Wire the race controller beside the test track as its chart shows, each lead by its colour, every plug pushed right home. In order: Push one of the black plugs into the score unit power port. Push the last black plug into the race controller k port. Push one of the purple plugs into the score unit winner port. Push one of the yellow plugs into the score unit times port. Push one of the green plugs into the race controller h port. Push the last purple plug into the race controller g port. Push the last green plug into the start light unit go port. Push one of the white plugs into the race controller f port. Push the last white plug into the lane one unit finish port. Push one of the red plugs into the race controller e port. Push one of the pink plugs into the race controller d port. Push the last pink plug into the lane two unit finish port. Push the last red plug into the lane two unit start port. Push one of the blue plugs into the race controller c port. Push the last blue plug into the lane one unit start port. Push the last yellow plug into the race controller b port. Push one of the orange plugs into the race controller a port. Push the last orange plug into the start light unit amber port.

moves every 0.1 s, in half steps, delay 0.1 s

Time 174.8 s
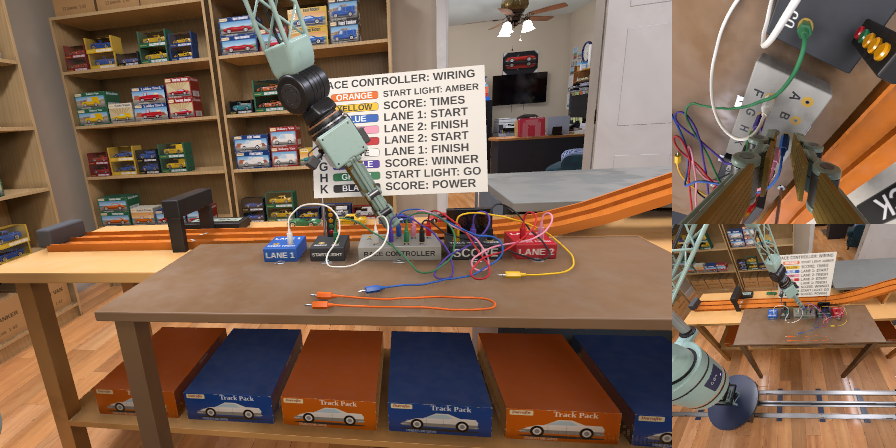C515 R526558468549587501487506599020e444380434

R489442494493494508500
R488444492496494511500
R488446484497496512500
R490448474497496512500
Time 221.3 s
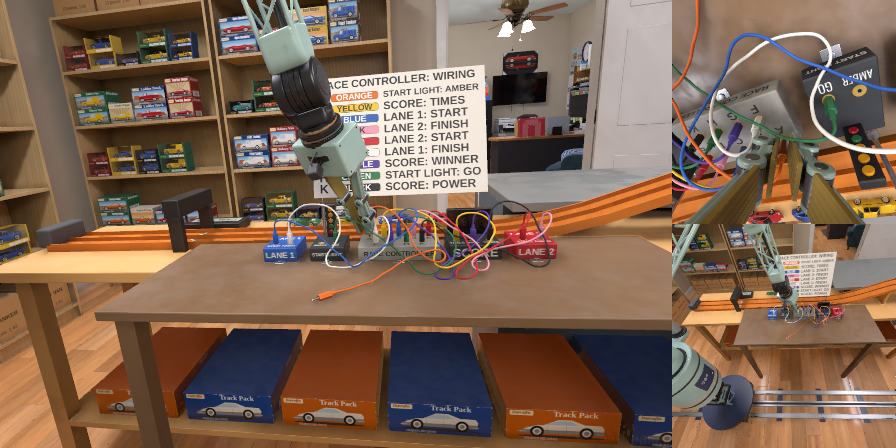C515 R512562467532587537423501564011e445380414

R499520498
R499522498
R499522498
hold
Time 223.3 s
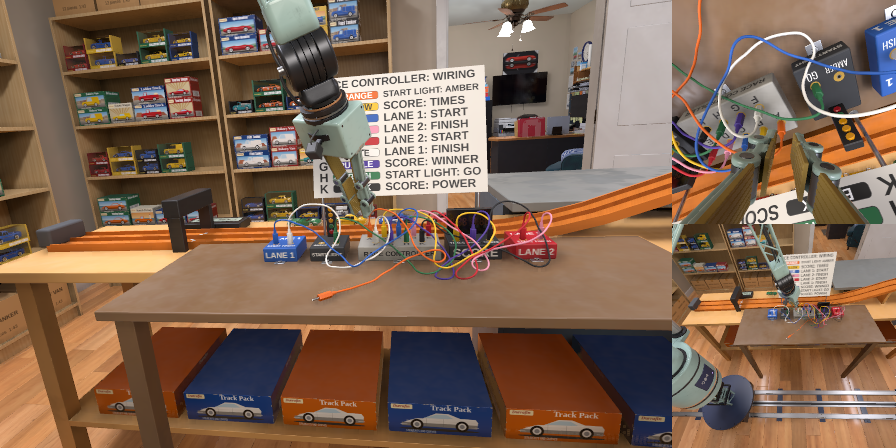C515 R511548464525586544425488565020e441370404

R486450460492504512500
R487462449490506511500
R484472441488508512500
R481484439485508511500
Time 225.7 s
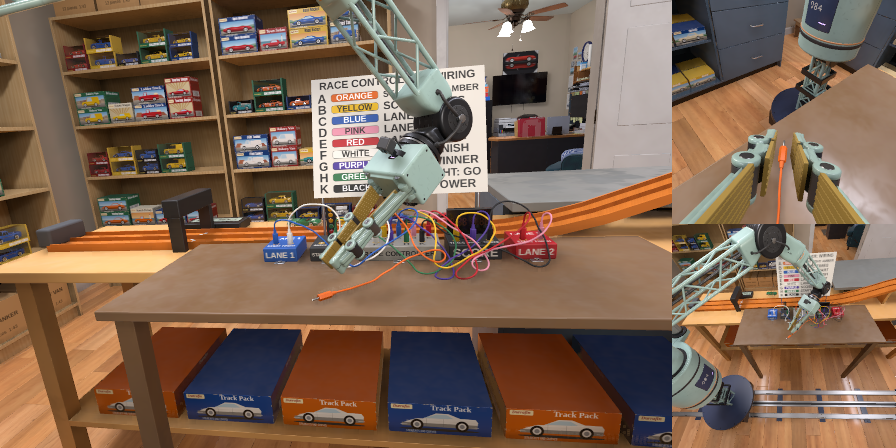C515 R497562412433562459447499585020e474430413

R497510503
hold
hold
R497506499
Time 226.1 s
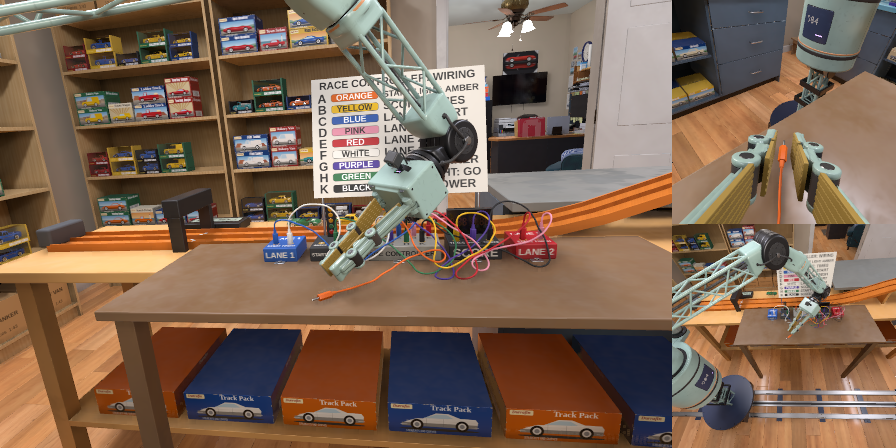C515 R496565412429556456447500585020e476438415

R494512496
R489520494
R487526495
R489526496
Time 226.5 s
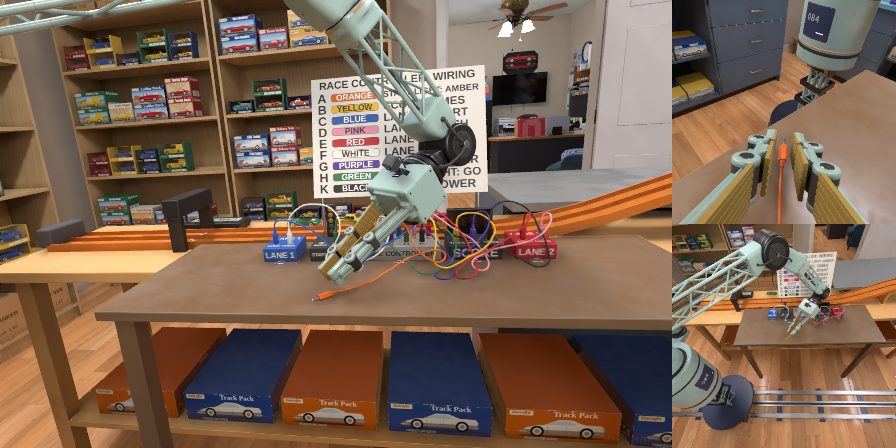C515 R495568411430556456447500585020e476439415

R494524496
R497516497
R497510499
hold
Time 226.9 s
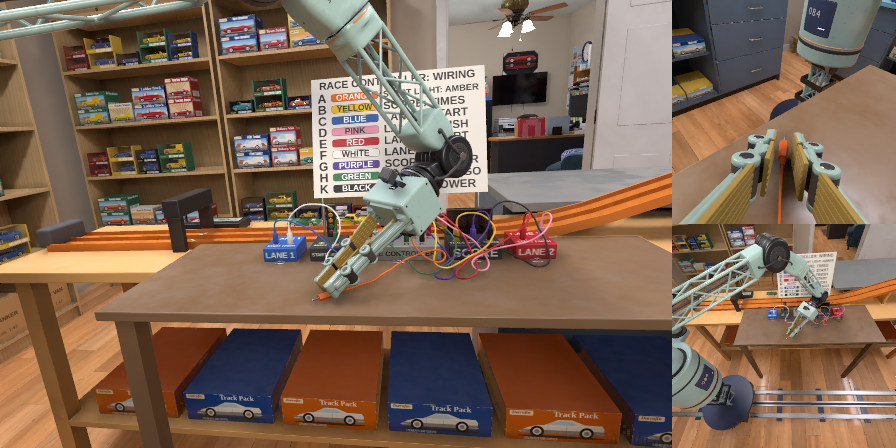C515 R494573410429556456447500585020e477442415

R500502500500500500480
hold
hold
hold
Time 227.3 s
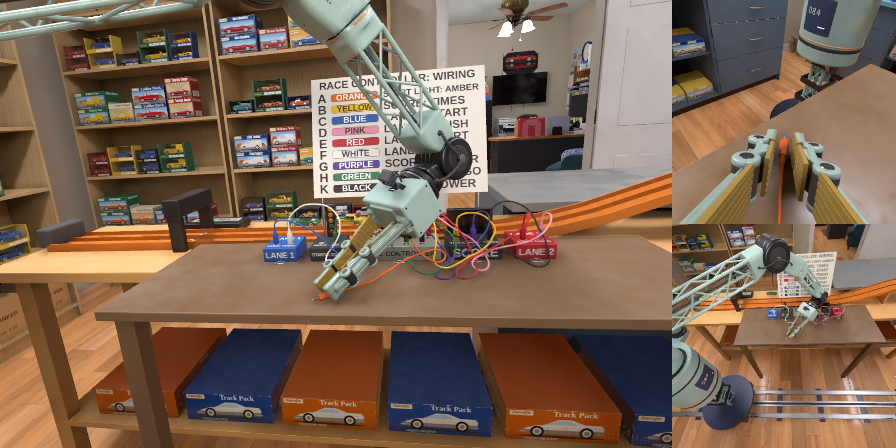C515 R493573410429556456447500585019e477442415

hold
hold
R500498500499500498500
R498494501500500496500
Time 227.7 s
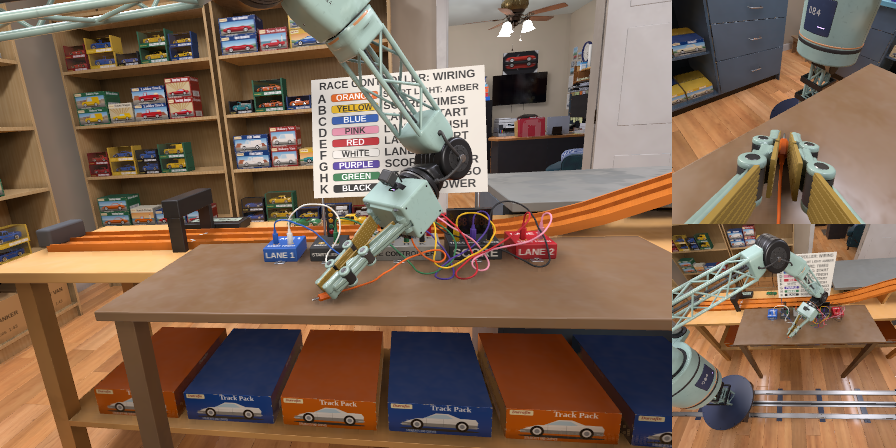C515 R493573410429556456447500585011e477442415

R496488502501498488500
R496476500503496479500
R494462501505492469500
R494454505507492462500
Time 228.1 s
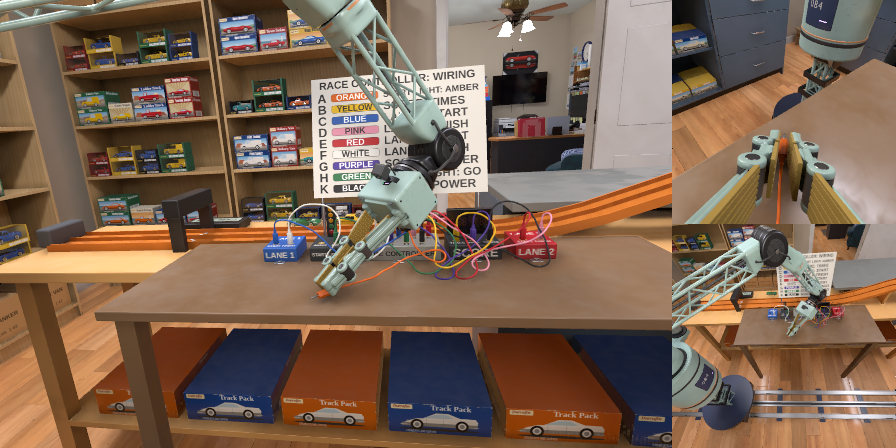C515 R493571410434561456446504584011e474433415

R493452510508492459500
R494452511508490459500
R491450515508490459500
R490450522508492459500
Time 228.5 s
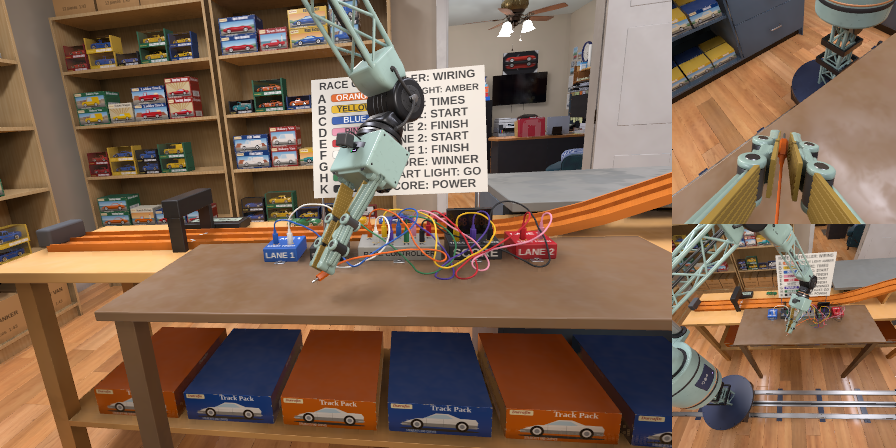C515 R491561412458579456444515581011e460403416

R488448527509492456500
R488448532508492455500
R488448536510494454500
R490452540511496453500
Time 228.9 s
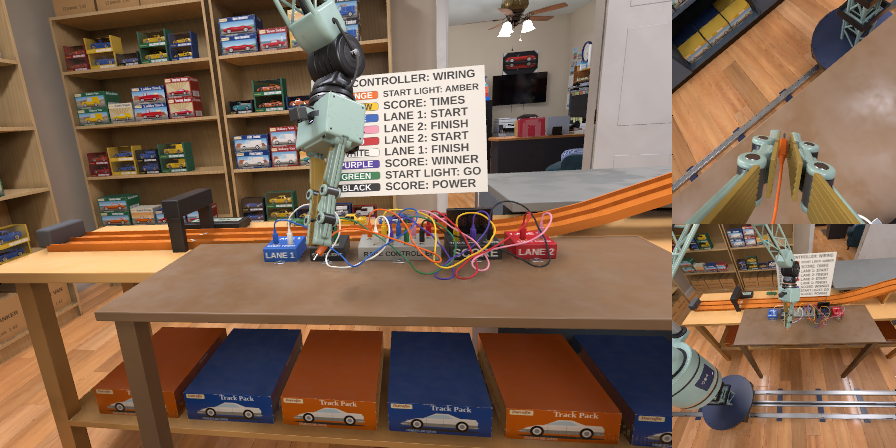C515 R489550417489591459446529579011e440377418

R489456543515500456500
R489458549515502460500
R491464553515504466500
R493472556515504471500
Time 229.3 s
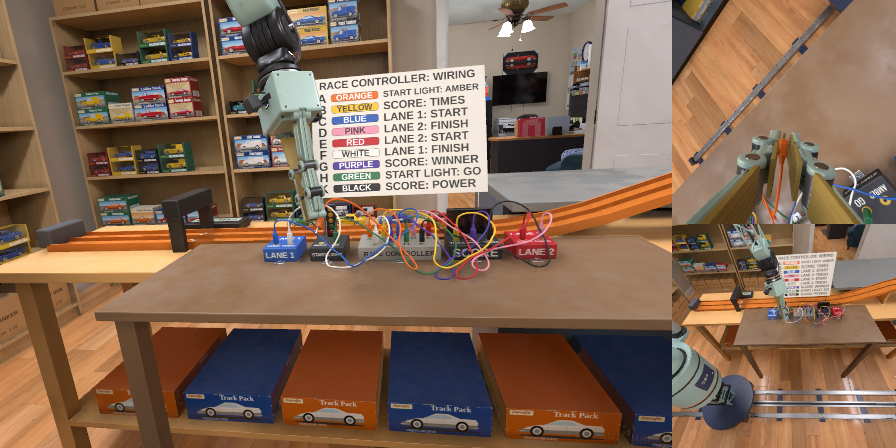C515 R486541427521593469456537582011e421360419

R494480558517504475500
R493484561518504476500
R494488562517506479500
R494492564517506479500
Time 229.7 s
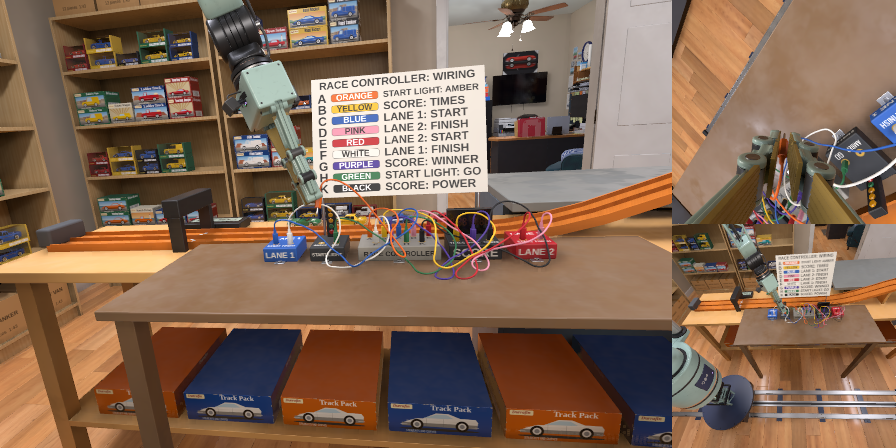C515 R484536439538590479467535588011e411355422

R494496564519506480500
R494498564522506481500
R495504562524506485500
R494512560524506489500
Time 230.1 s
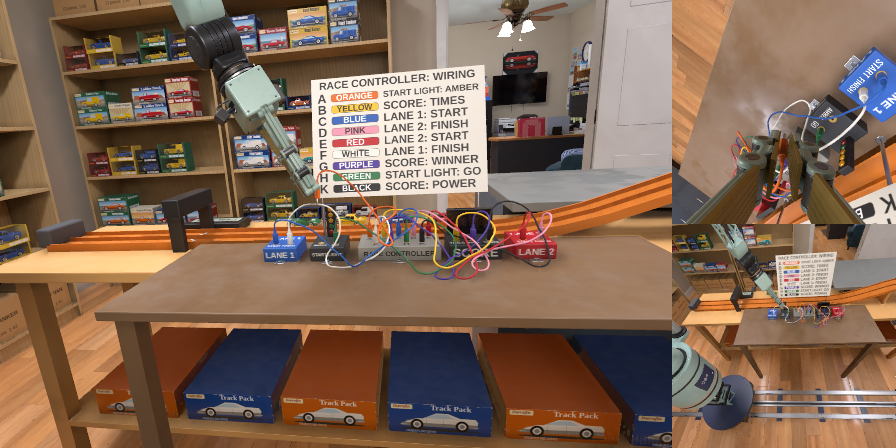C515 R483534453550586488476527593011e405355428

R497526550524508491500
R499540536523510494500
R500546520523510498500
R501544506522510499500
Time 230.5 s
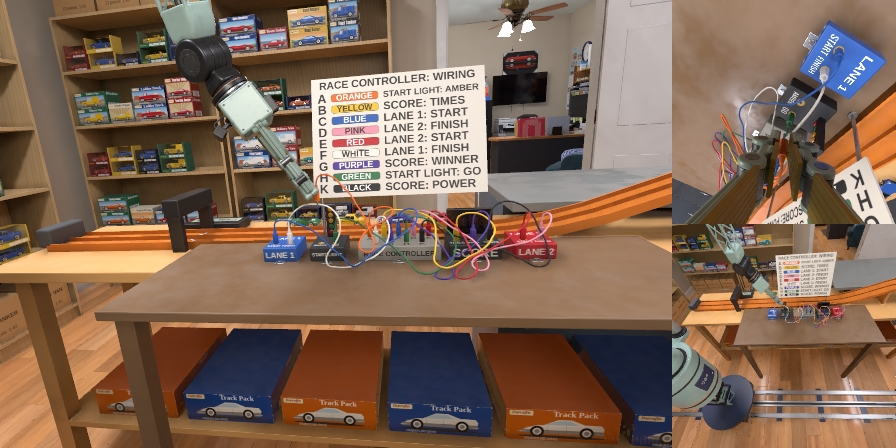C515 R481540464556583499484513598011e406359434

R502532499516508501500
R502522499510506502500
R502510499
R500502500502500499500
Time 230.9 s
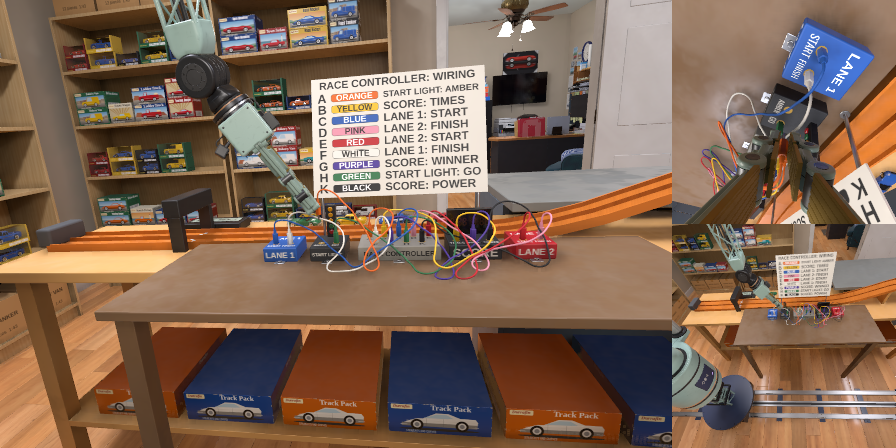C515 R481547465555583505490501599011e411364436

hold
hold
hold
R501492497
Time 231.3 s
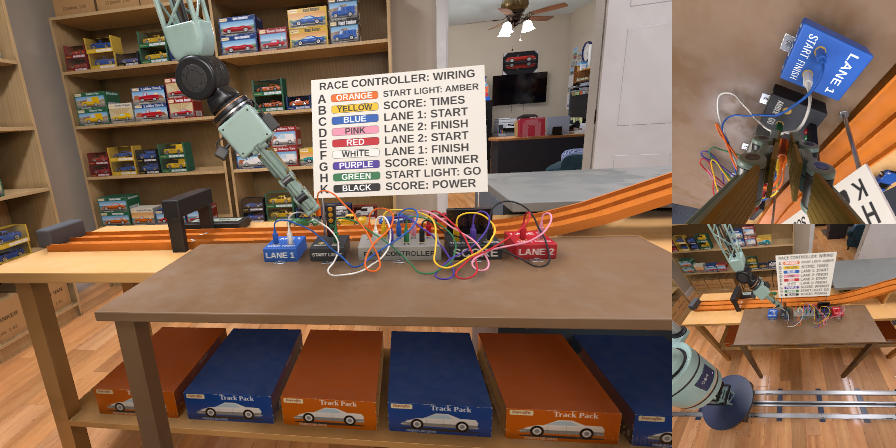C515 R481548465556583506490500599011e411364437

R501484493501500497500
R502484481
R504492474
R504510474
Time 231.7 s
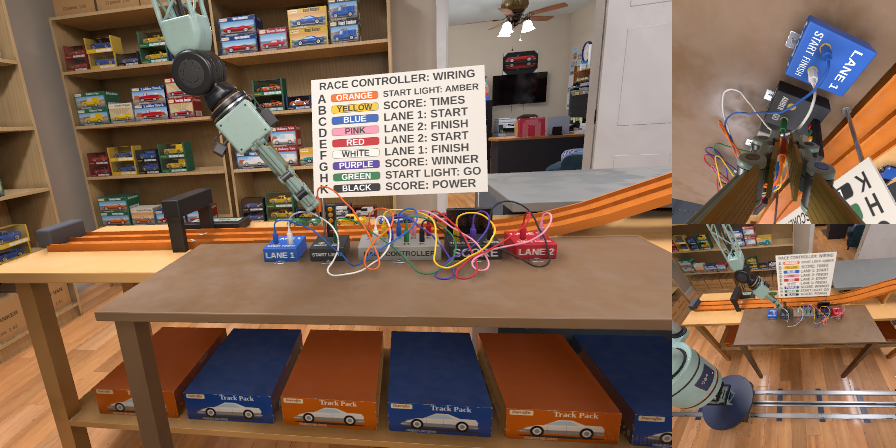C515 R482545462557582506490500599011e411362434

R502528481
R502544490499502498500
R501550497
R501550502497502499500
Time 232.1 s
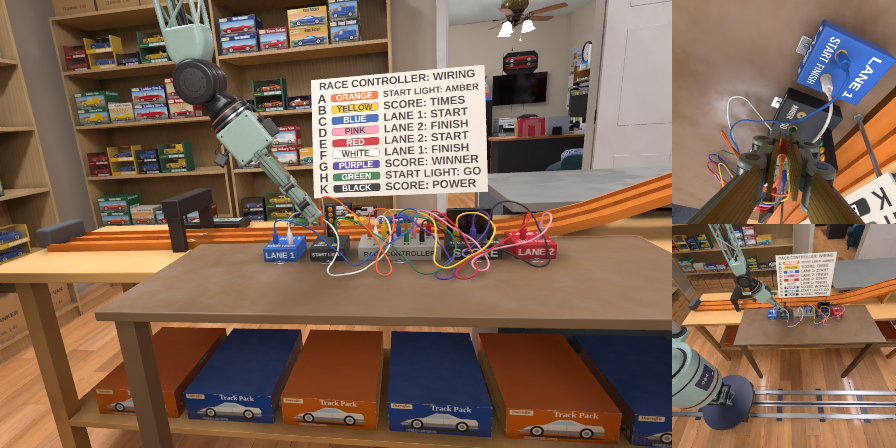C515 R483552459557582506491500600011e415366435

R501544502496500502500
R501530502
R500514500
hold
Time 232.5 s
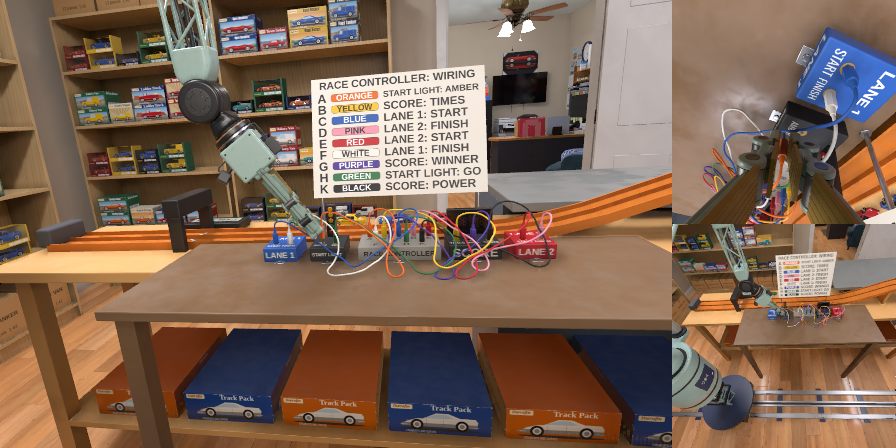C515 R483560459557582504491502600011e419374441

hold
hold
hold
R499500507
R497502512
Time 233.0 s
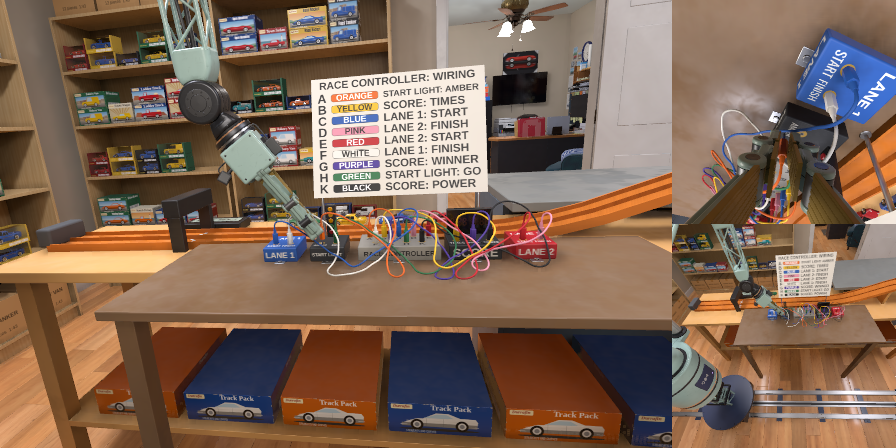C515 R483560459556582504491501600011e420374441

R498502519502500499500
R497500521
R496500520
R496500515
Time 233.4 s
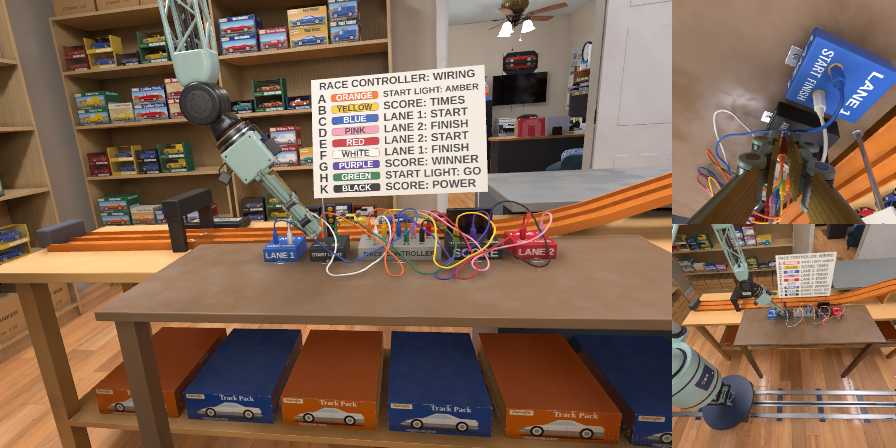C515 R482560463557582505491501600011e418375443

R500502509
R500504504
R501508502
R501510502
